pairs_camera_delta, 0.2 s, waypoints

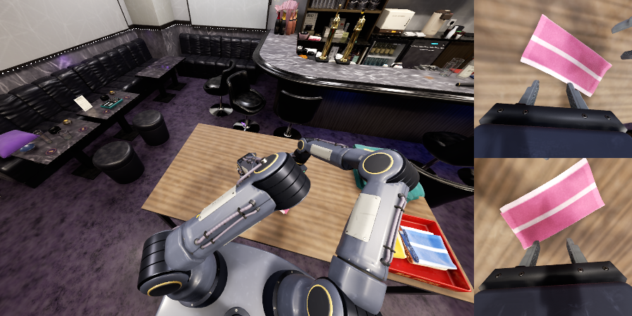R 268 93 849, -19 66 73, -42 -72 55, 54. L 98 136 814, 25 51 83, 93 10 -34, 56. Base. Camera 821, 0 -65 -76

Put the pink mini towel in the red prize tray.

R: position x=-11 y=+1 z=+15 rotation rx=-1.1 ry=-5.6 rz=-5.8 grip=+3 | L: position x=+15 y=+9 z=+7 rotation rx=+2.5 ry=+2.5 rz=+7.7
